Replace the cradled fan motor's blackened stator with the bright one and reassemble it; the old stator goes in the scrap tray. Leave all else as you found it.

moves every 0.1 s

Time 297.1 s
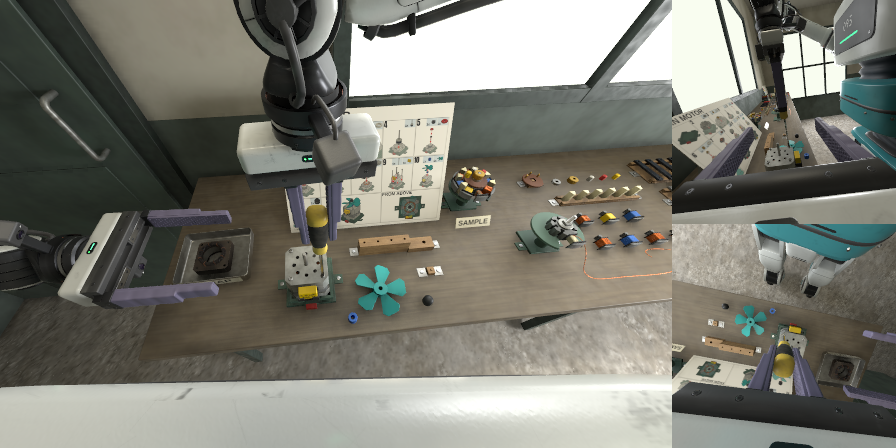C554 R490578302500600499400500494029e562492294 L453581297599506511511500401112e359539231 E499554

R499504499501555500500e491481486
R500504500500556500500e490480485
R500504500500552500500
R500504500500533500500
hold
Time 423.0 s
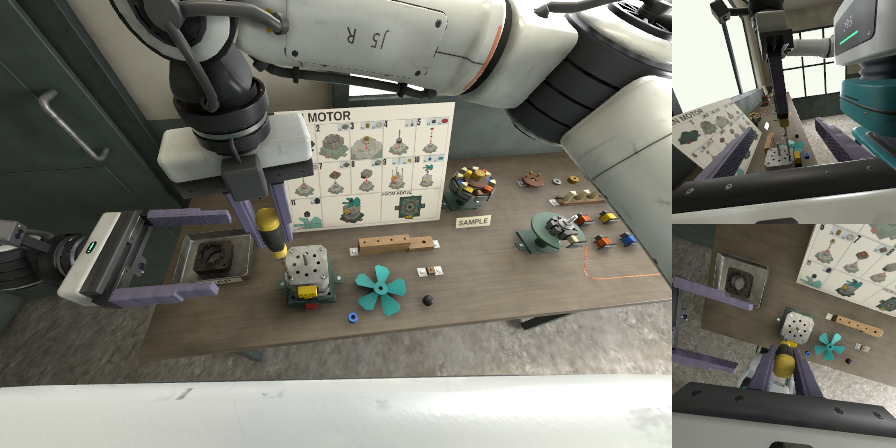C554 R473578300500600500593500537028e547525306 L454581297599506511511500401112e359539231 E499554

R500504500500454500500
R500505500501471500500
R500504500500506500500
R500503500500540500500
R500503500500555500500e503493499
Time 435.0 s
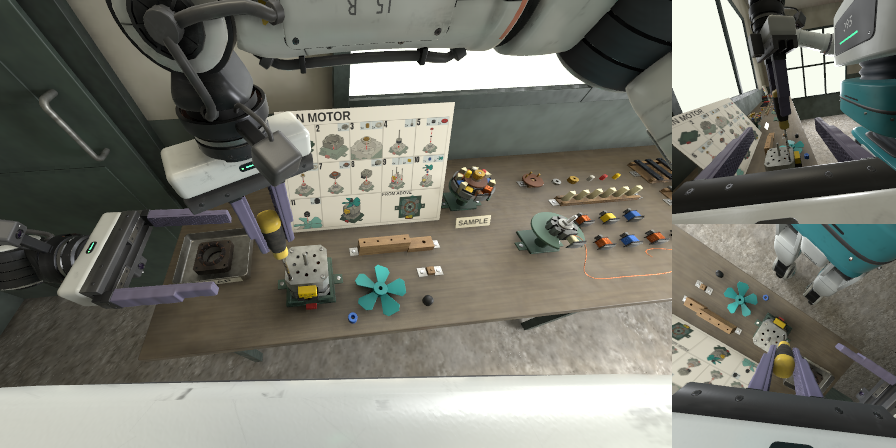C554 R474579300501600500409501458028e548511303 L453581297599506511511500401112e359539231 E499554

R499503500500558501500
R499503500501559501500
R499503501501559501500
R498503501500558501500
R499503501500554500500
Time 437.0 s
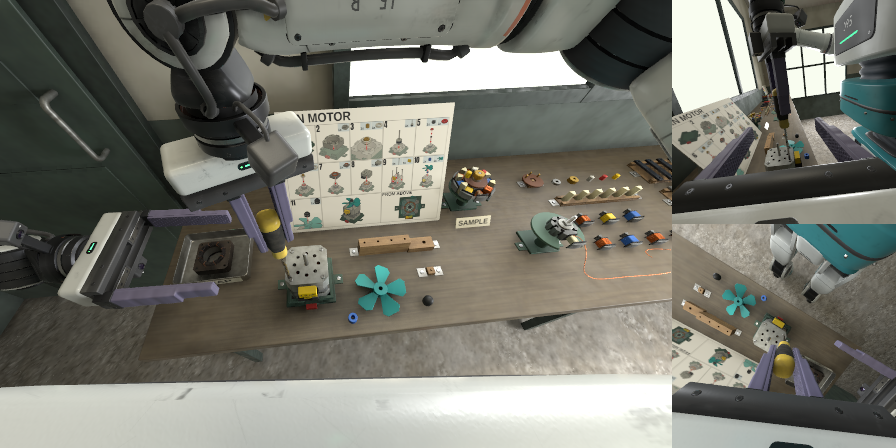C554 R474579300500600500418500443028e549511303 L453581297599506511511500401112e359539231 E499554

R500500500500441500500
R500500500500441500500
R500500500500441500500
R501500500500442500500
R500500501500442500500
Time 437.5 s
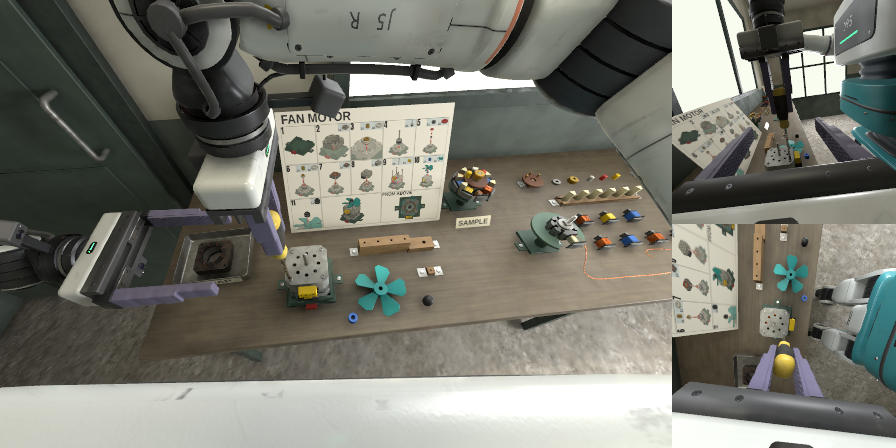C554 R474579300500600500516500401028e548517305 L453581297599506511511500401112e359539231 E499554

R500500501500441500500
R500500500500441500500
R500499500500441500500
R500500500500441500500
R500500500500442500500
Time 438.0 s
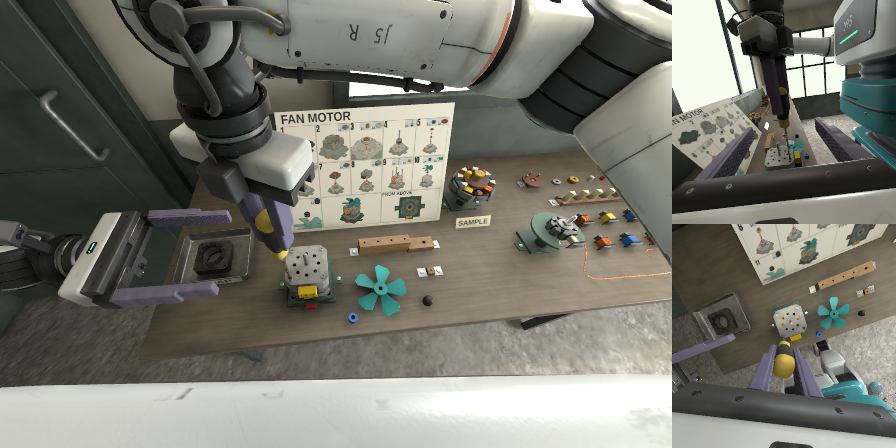C554 R474579300500600500596500472028e548522306 L453581297599506511511500401112e359539231 E499554

R499500500501442500500
R499500500501441500500
R500500500500443500500
R500503500500454500500
R499506501500471500500
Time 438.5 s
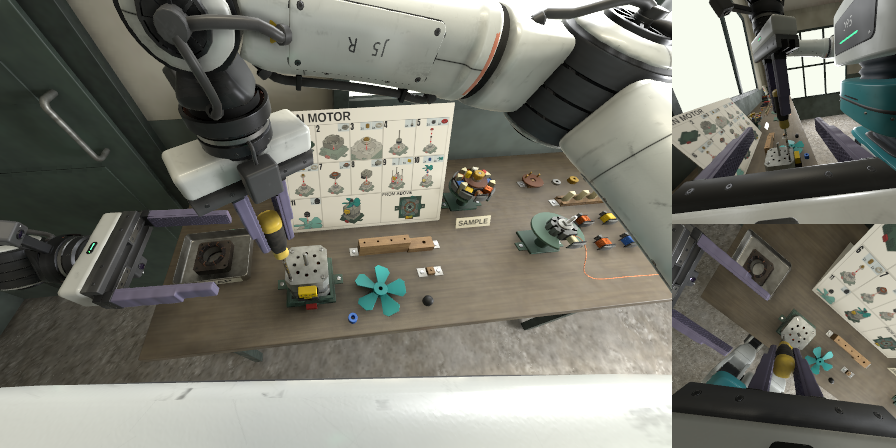C554 R473580300500600500577500563028e547526306 L453581297599506511511500401112e359539231 E499554

R499504500500506500500
R500503500500540500500
R500503500500555500500
R501503500500558501500
R501503500500558501500
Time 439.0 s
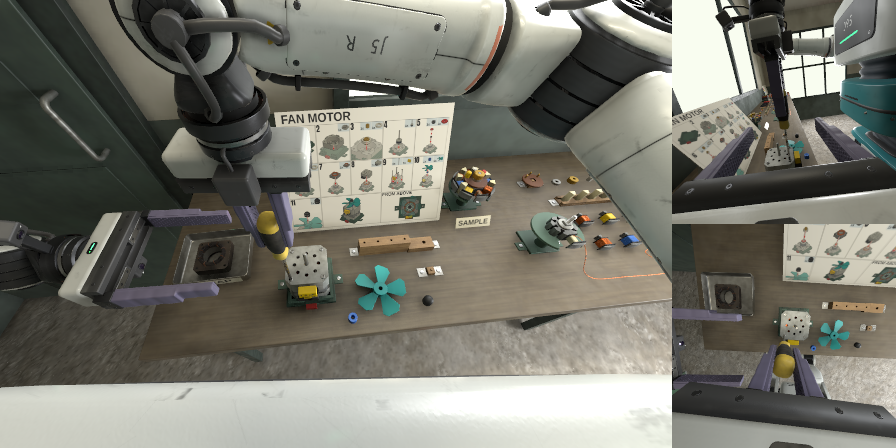C554 R473580300500600501600500501028e547524306 L453581297599506511511500401112e359539231 E499554

R500503500500558501500e503492499
R500503500499559500500
R499503500499559500500
R500503499500558501500
R500503499500558501500
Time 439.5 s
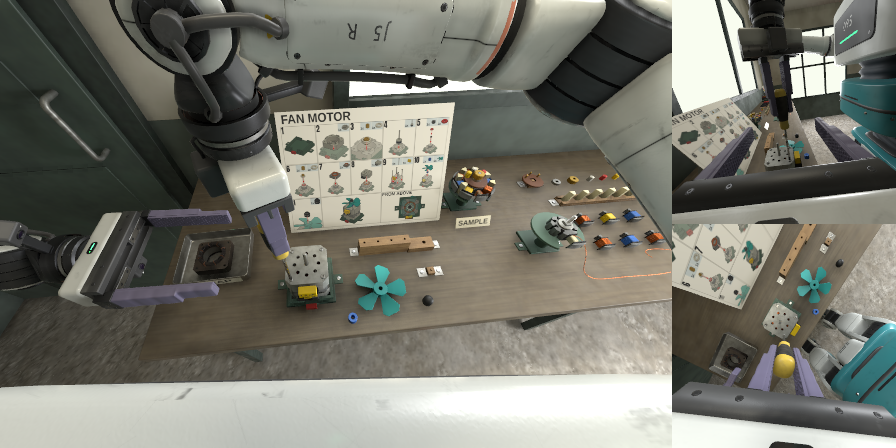C554 R474580300501600500548500412028e548520305 L453581297599506511511500401112e359539231 E499554

R499503499500559501500
R499503499500559501500
R499503499500558501500
R499503500500558501500
R498503500500559501500
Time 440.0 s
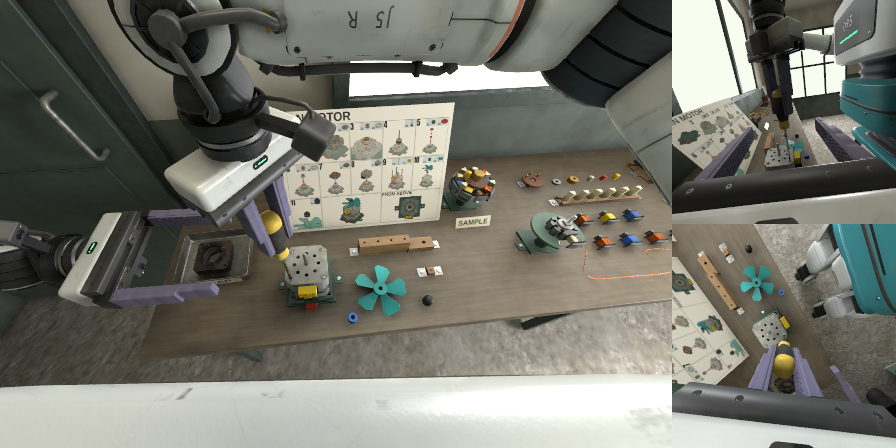C554 R474580300501600500435500424028e548515304 L453581297599506511511500401112e359539231 E499554

R498503500500559501500
R498503500500558501500
R499503500500558501500
R499503501501559501500
R499503501501559501500e500486495
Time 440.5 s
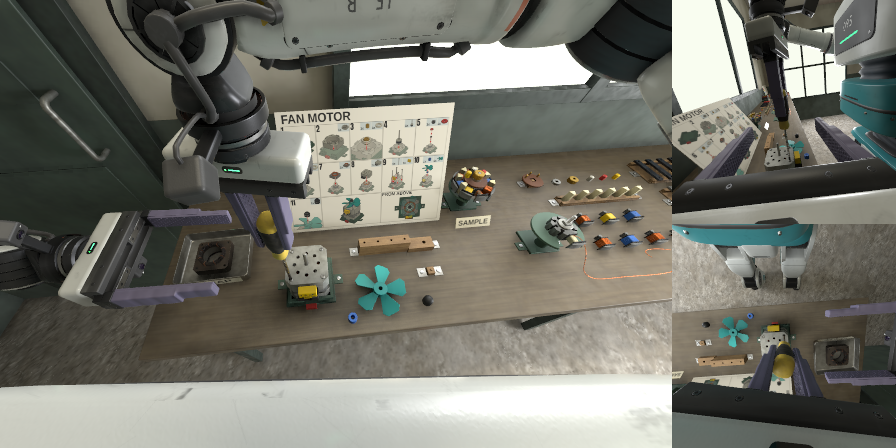C554 R473580300500600500403500522028e548510302 L453581297599506511511500401112e359539231 E499554

R499503501500558501500
R499503501500554501500
R499503501500535500500
R499503501501514500500
hold
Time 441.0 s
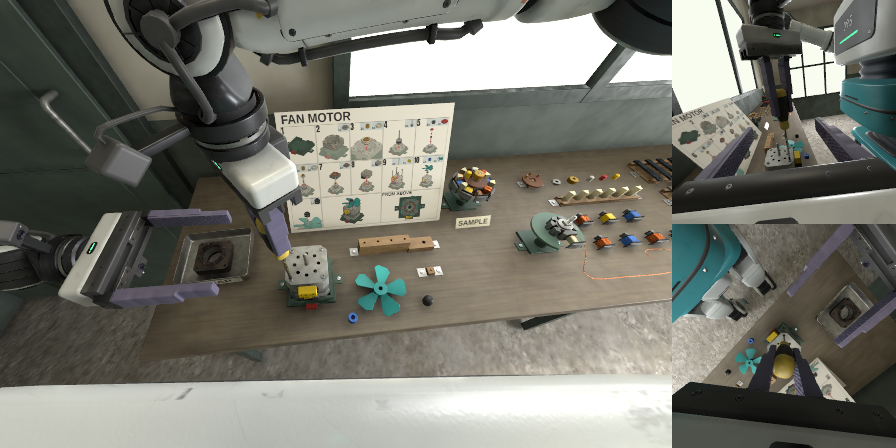C554 R473580300501600500433500575028e548504300 L453581297599506511511500401112e359539231 E499554

hold
R500500501500497501500
R500497501500489501500
R500497501500470500500
R500498500501451500500
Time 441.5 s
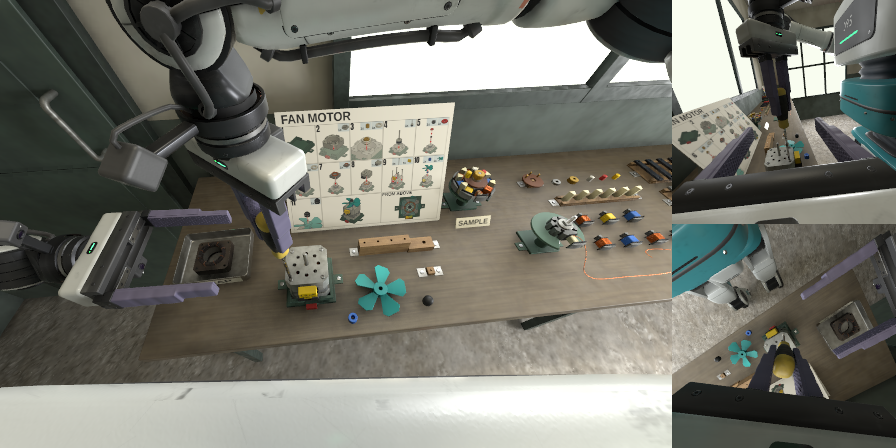C554 R473579300500600500413500549028e548506301 L454581297599506511511500401112e359539231 E499554

R500500499500443500500
R500500500500442500500
R500500500500442500500
R500500499500443500500
R501503500500453500500
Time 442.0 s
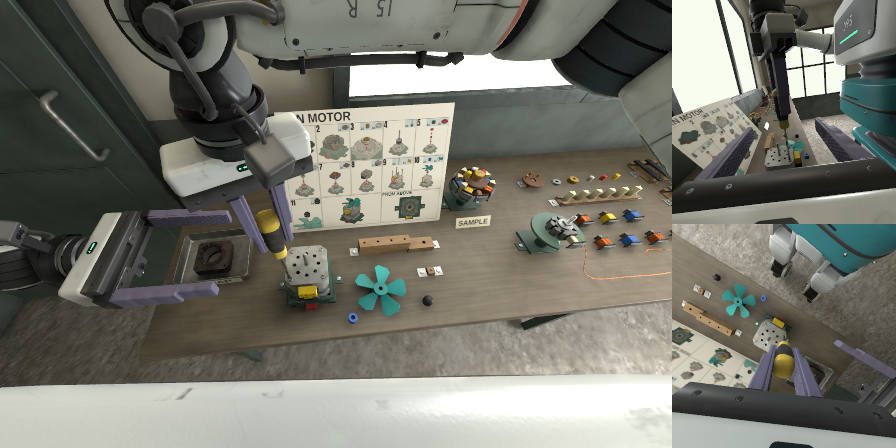C554 R473579300500600500416500446028e548513303 L453581297599506511511500401112e359539231 E499554

R501506500500471500500
R500506500500507500500
R500506500500540500500
R500506501499555500500
R500506501500554500500
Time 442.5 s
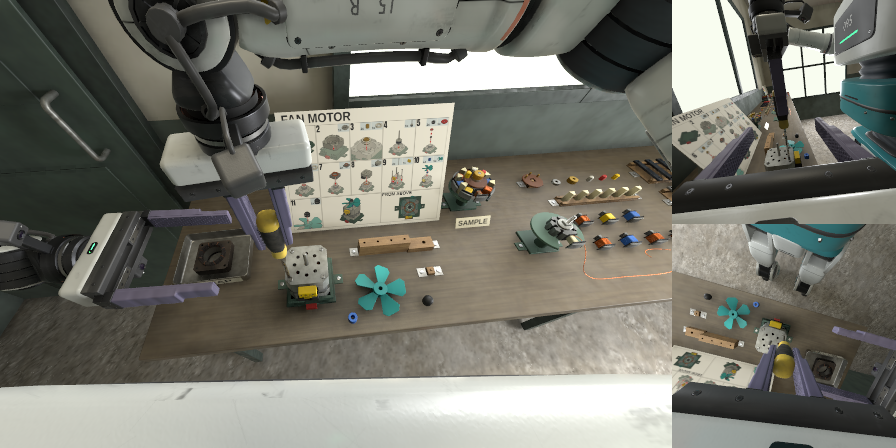C554 R473579300500600500403500477028e549512303 L453581297599506511511500401112e359539231 E499554

R500506501500534500500
R500506500500513500500
hold
hold
R500506501500522500500
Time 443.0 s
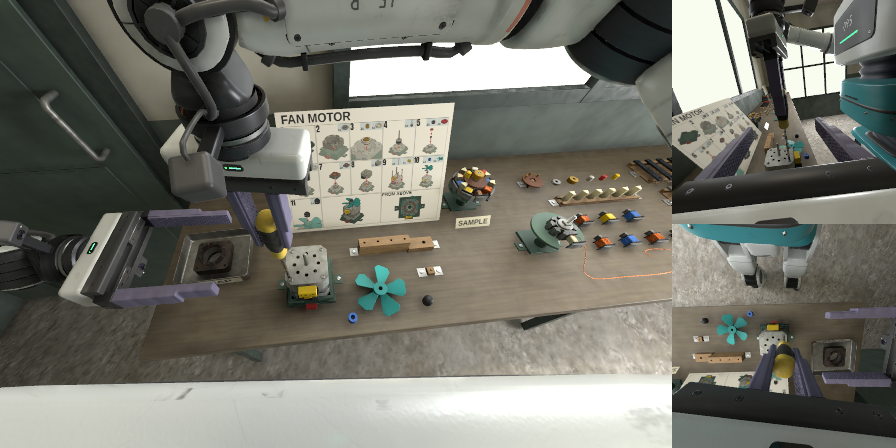C554 R473579300499600500401499511028e548510303 L453581297599506511511500401112e359539231 E499554

R500506501500544500500
R500506501500552500500
R500506501500549500500
R500506501500531499500
R500506501500512499500
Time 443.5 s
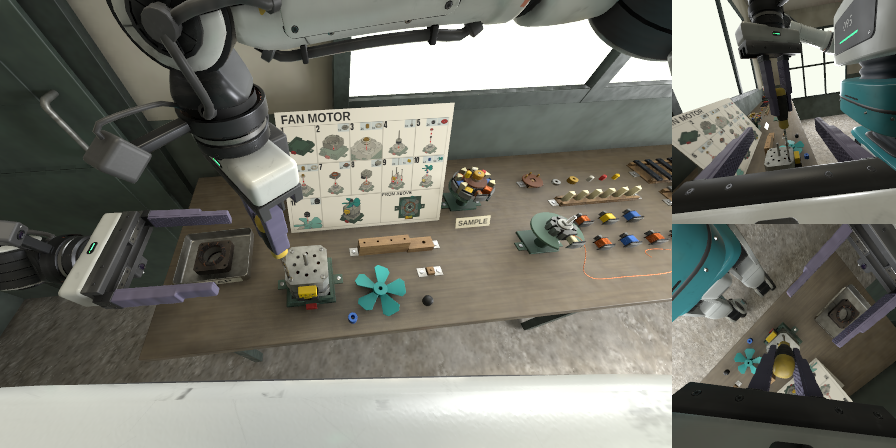C554 R473579300500600500433500575028e548505301 L453581297599506511511500401112e359539231 E499554

hold
hold
R501503500500496500500
R501500500500488500500
R501500500500469500500
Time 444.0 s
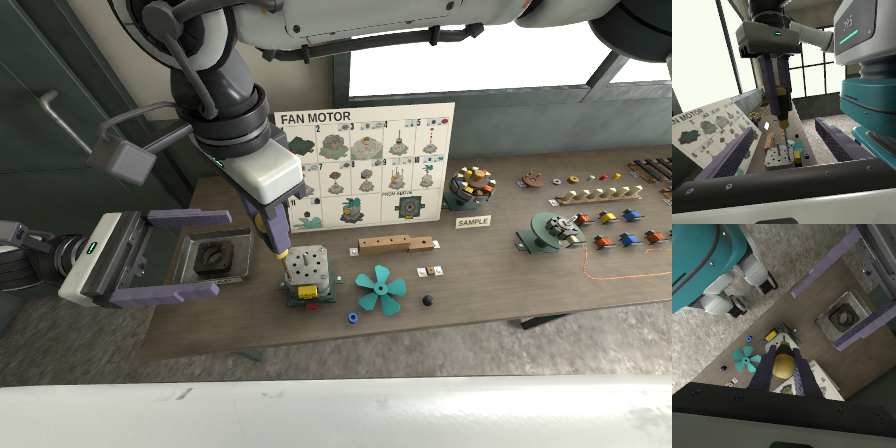C554 R473579300499600500423500564028e548506301 L453581297599506511511500401112e359539231 E499554

R501500500501451500500
R501500500501444500500
R500500500500442500500
R500500500500441500500
R500500500501443500500
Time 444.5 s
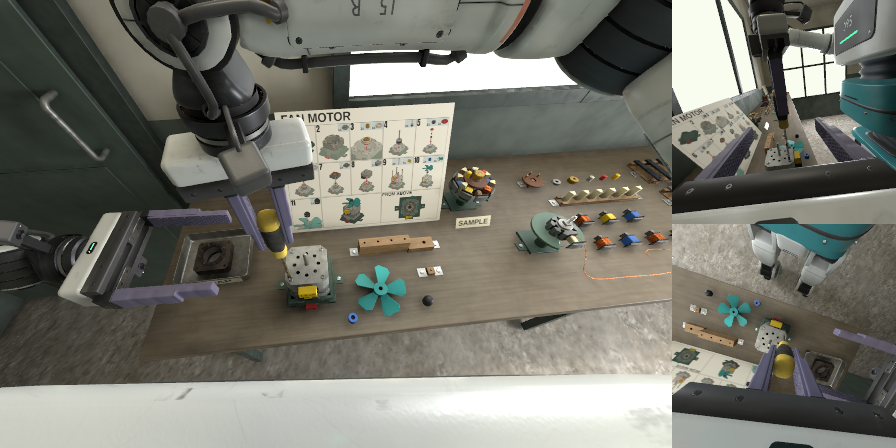C554 R473579300499600500407499463028e549512303 L453581297599506511511500401112e359539231 E499554

R500503499500454500500
R501506499500471500500
R500506499500504500500
R500506500499535500500
R500506500498549500500
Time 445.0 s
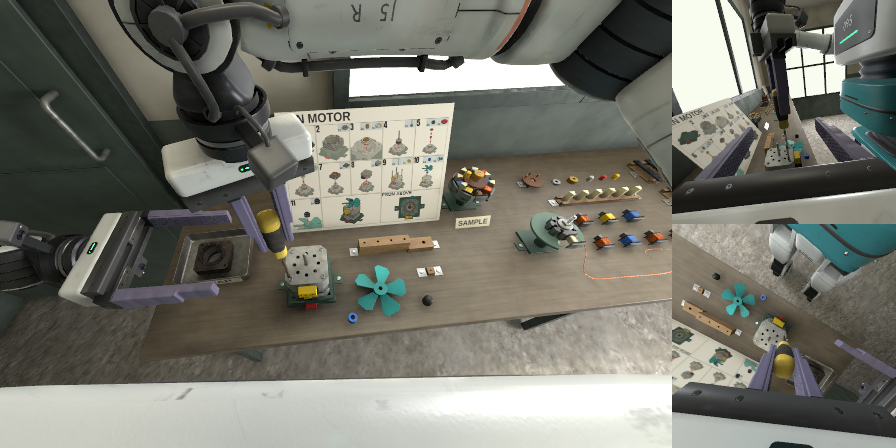C554 R473579300499600501407500462028e549514304 L453581297599506511511500401112e359539231 E499554

R500506500499552500500e499489496
R500506500499553500500
R500506500499553500500
R500506500499553500500
R499506500500549499500
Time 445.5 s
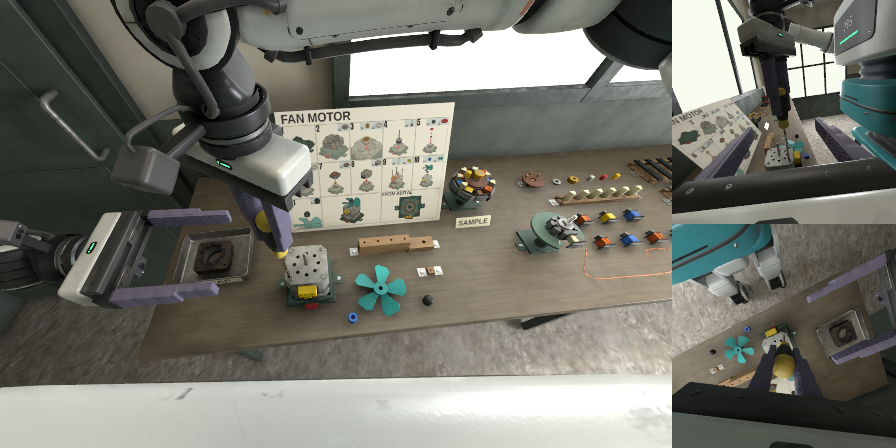C554 R473579300499600500412499548028e549507302 L453581297599506511511500401112e359539231 E499554

R500506500500531499500
hold
hold
hold
R500503500500496500500
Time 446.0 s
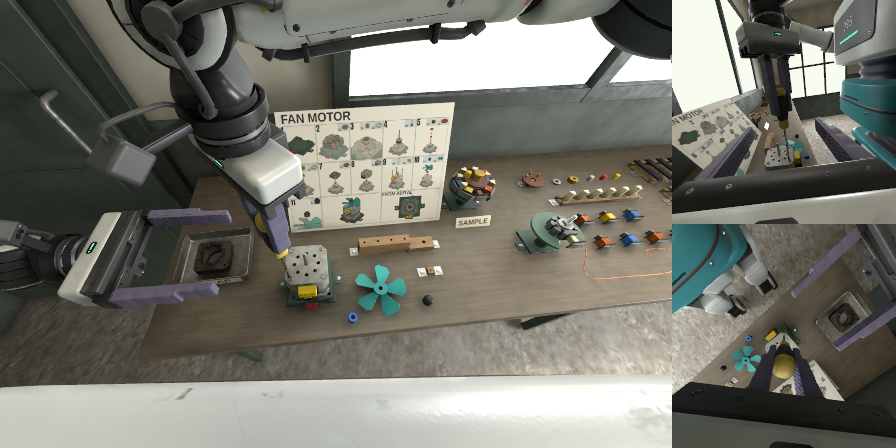C554 R473579300499600500427499569028e548505301 L453581297599506511511500401112e359539231 E499554

R500500500500488500500
R500500500500470499500
R501500500500452499500
R501500500500443500500
R500499500500442500500
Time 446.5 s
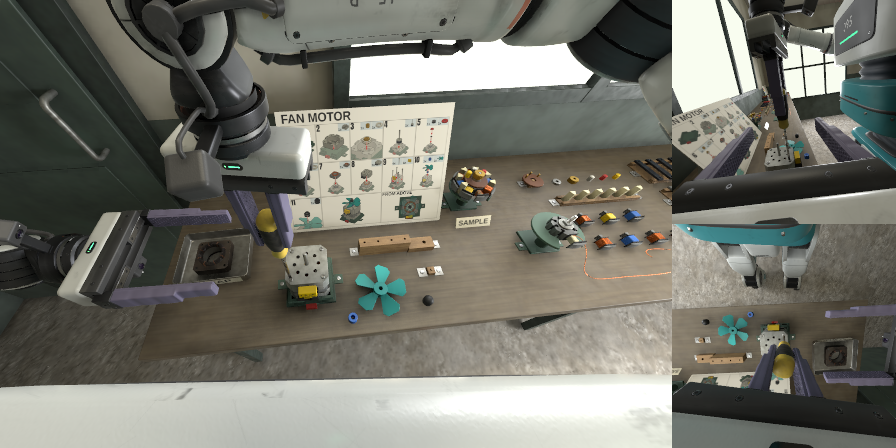C554 R473579300500600500400500498028e548510302 L454581297599506511511500401112e359539231 E499554

R500500499500442500500
R500501500500443500500
R501503500500453500500
R500506500500470500500
R500506500500504500500
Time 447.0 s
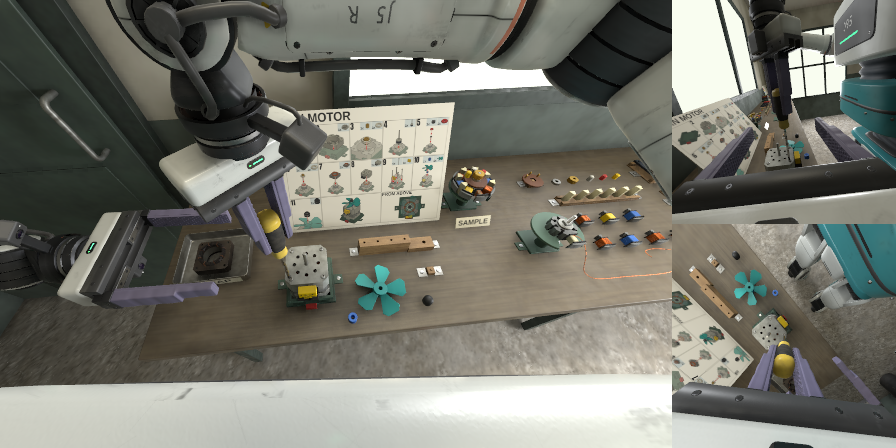C554 R473579300500600501431500428028e548515304 L453581297599506511511500401112e359539231 E499554

R500506500500535500500
R500506500499549501500
R500506500500553500500
R499506500500553500500
R500506501500553500500
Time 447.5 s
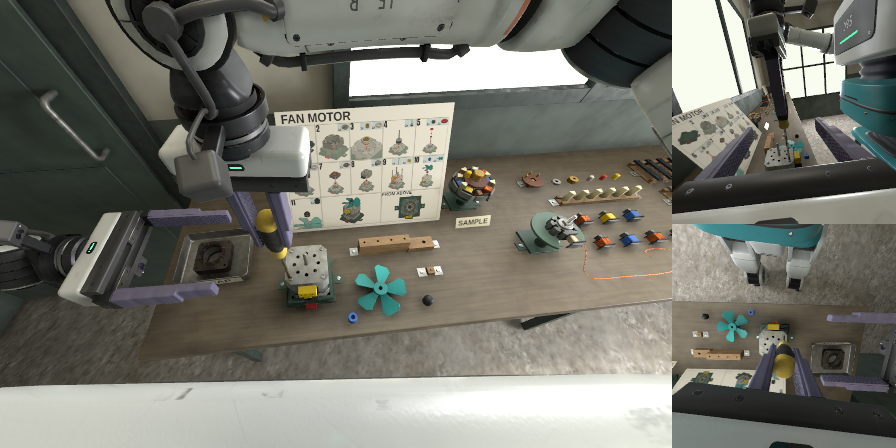C554 R473579300500600500400500501028e548511303 L453581297599506511511500401112e359539231 E499554

R500506501500553500500
R500506501500549500500
R500506501500531500500
hold
hold
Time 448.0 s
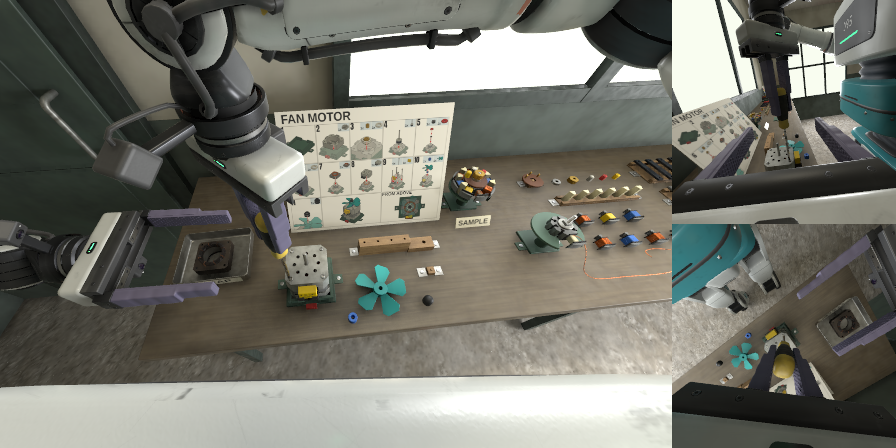C554 R473579300499600500422499562028e548507301 L453581297599506511511500401112e359539231 E499554

hold
R500503501500497500500
R500500500500488500500
R501500500500469500500
R501500500501452500500
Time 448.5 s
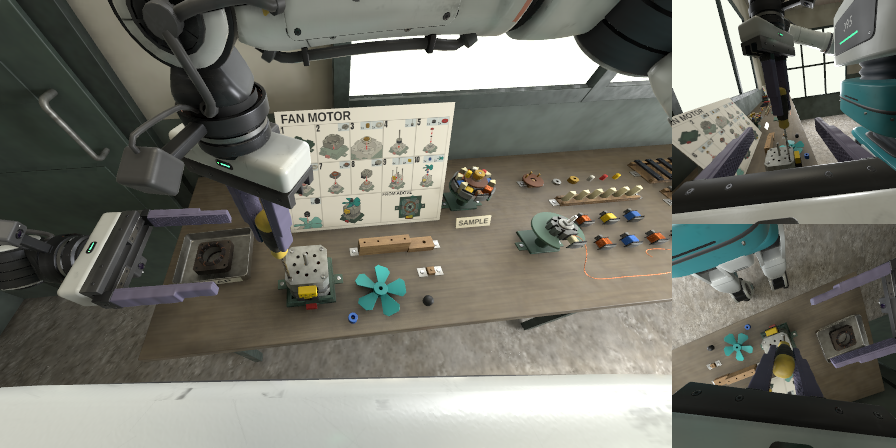C554 R473579300499600500405500532028e549508302 L453581297599506511511500401112e359539231 E499554

R501500500501444500500
R500500500500442500500
R500500500500441500500
R500500500500443500500
R501503500501454500500
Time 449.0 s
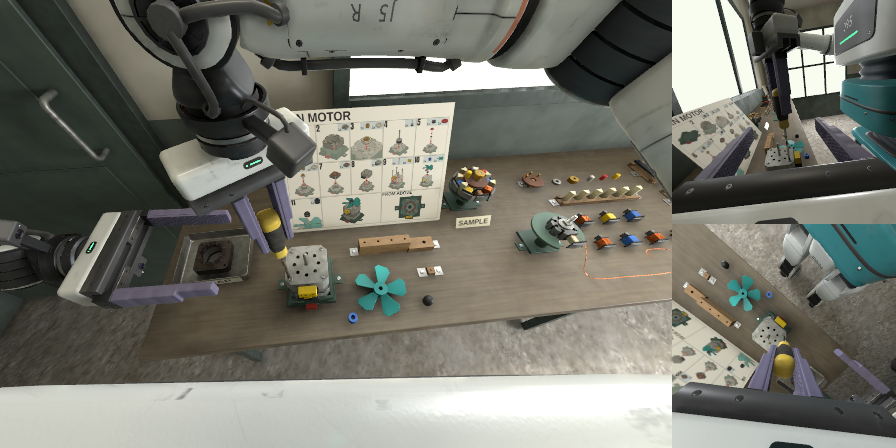C554 R473579300499600500426500432028e549515304 L453581297599506511511500401112e359539231 E499554

R500506500500470500500
R500506500500504500500
R500506500500535500500
R500506500499549500500
R500506500499553500500
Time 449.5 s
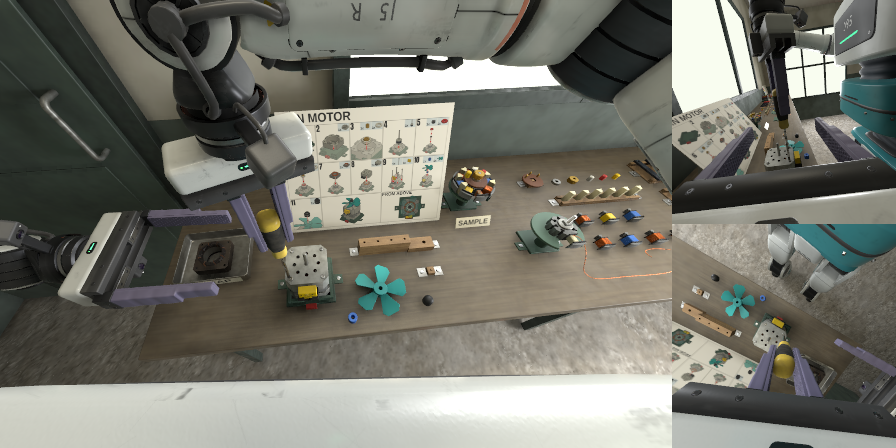C554 R473579300499600500407499464028e549514304 L453581297599506511511500401112e359539231 E499554

R500506500500553500500
R500506500500553499500
R500506501499553499500
R500506501500549500500
R500506501500531500500
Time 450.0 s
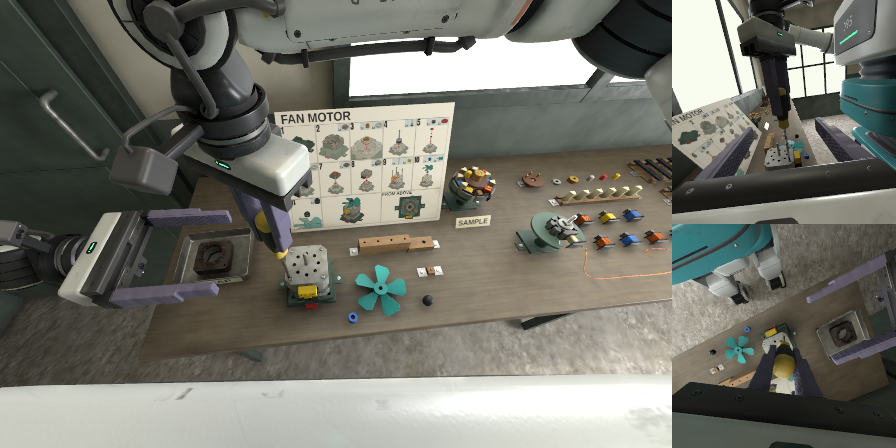C554 R473579300499600500415499552028e549509302 L453581297599506511511500401112e359539231 E499554

hold
hold
hold
R501503500500496500500
R501500500500488500500
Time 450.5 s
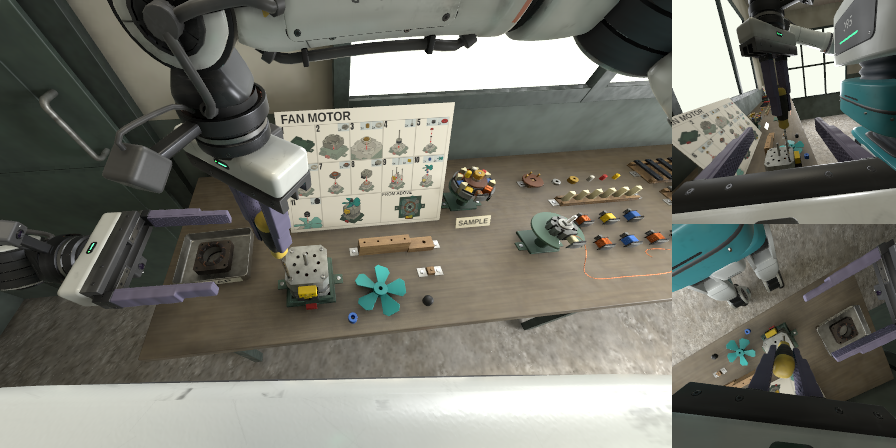C554 R473579300499600500414499551028e549508302 L453581297599506511511500401112e359539231 E499554

R501500500500470499500
R501500500501452499500
R500500499500443500500
R500499500500442500500
R500500500500442500500
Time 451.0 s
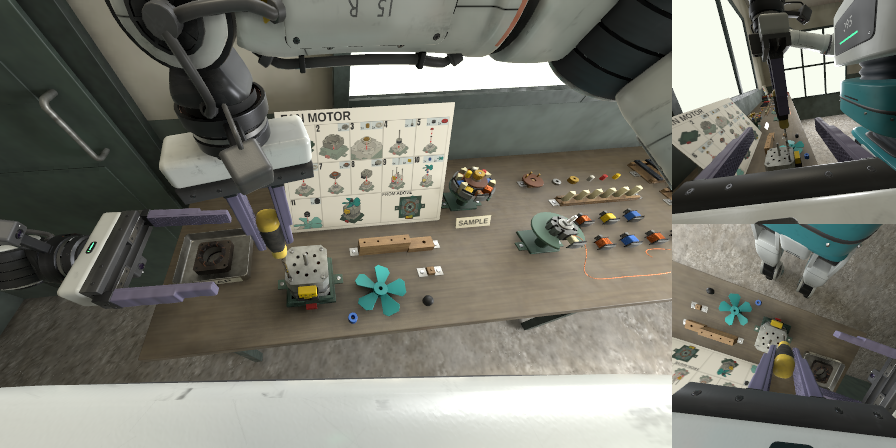C554 R473579300500600500405500470028e548513303 L453581297599506511511500401112e359539231 E499554

R500501500500443500500
R500503500500453500500
R500506500500470500500
R499504500500504501500
R499504500500535501500
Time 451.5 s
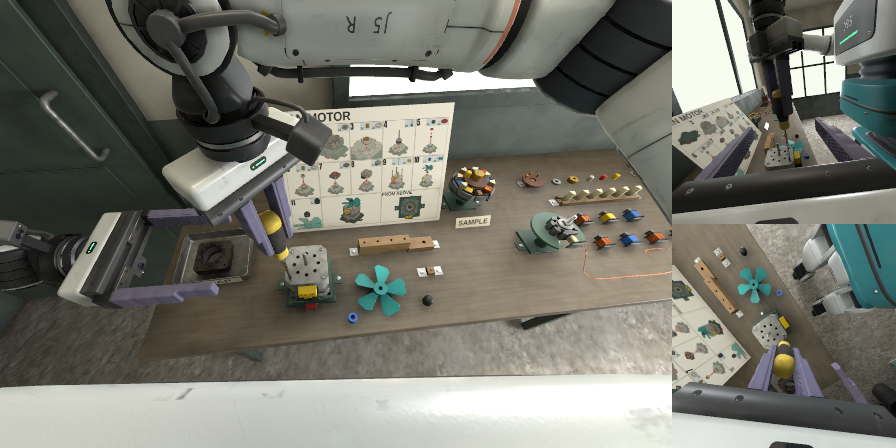C554 R474580300501600500433501426028e548517305 L453581297599506511511500401112e359539231 E499554

R499503500500549501500
R499503500500552501500
R499503500500553501500e502489497
R499503501500554501500
R499503501500555501500
